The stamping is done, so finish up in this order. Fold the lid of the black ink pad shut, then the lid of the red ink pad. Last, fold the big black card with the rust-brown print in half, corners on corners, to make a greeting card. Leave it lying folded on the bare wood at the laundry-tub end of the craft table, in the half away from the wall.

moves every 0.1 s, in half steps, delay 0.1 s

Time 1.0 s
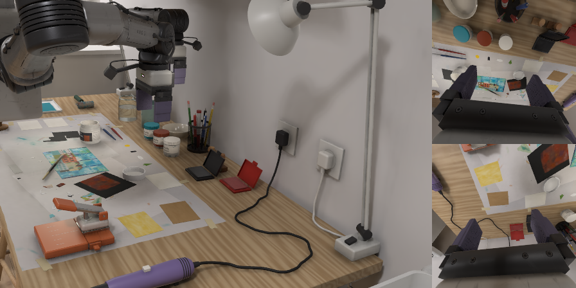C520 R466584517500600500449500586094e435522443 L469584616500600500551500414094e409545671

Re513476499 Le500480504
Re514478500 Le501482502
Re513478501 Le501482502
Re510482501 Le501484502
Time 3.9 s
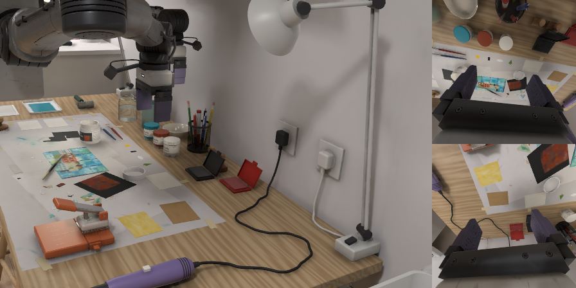C520 R466584517500600500449500586094e451516440 L469584616500600500551500414094e409539672

R511508495506500501500
R516510495507500503500
R517514494508498502500
R520520494508496502500e495540484
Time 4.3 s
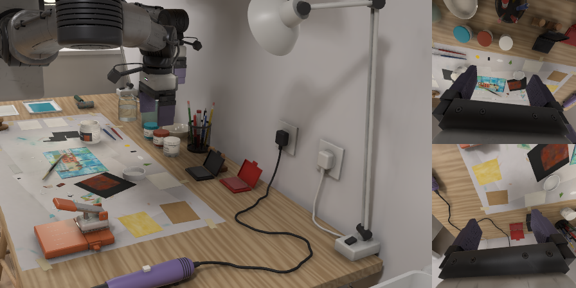C520 R469586516498600504449495586094e449522437 L469584616500600500551500414094e409539672

R521524496509496504500e495552482
R523528499512494504500e498558489
R524532504512492504500e501564490
R524538508512490504500e506570494
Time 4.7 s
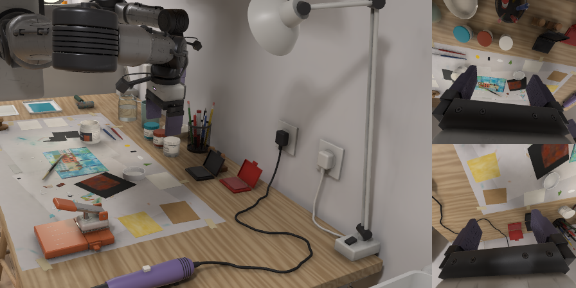C520 R474591516495599512445487583094e449534434 L469584616500600500551500414094e409539672

R522542517512486504500e511572503
R522546524512482504500e518576510
R520550532512480504500e522572517
R521550544514476503500e529568527
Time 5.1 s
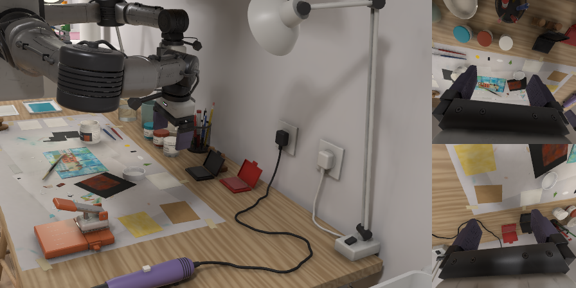C520 R478599519491598519439479576094e451546435 L469584616500600500551500414094e409539672

R519550552511472503500e536570539
R514550560508468502500e542564547
R512546568507464500500e547554556
R514544574505460497500e552544564
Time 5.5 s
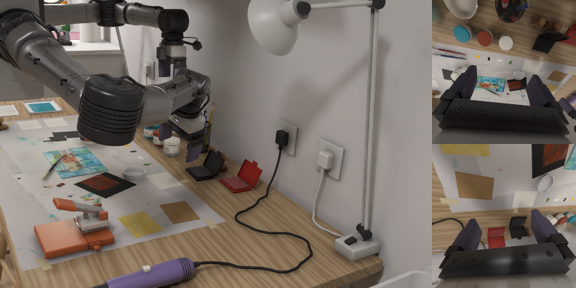C520 R482611531483595525423471558094e461563446 L469584616500600500551500414094e409538672

R512540575504458495500e553534569
R511534578502458492500e554522575
R512528575498456489500e555510579
R513524572495456489500e553502585
